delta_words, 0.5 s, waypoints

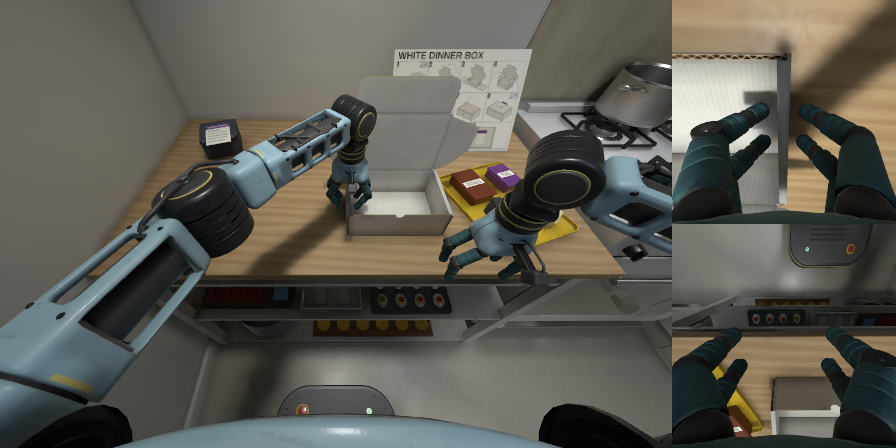R 251 400 216, 0 100 0, -100 0 -1, 80, tips 18 -49 131, 19 48 132, -19 48 131, -19 -48 131. L 31 462 439, 0 100 0, -100 0 0, 27, tips 19 22 130, 19 -22 131, -19 -22 130, -19 21 131. Base. Head 0 52. Camera 1371, 0 79 61, 100 0 0

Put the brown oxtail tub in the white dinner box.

R right 1 down 1 open 1t500500500i500500500m500500500r500500500 L left 3 up 49 near 8 open 1t500500501i500499500m500500501r500501500 B500499500
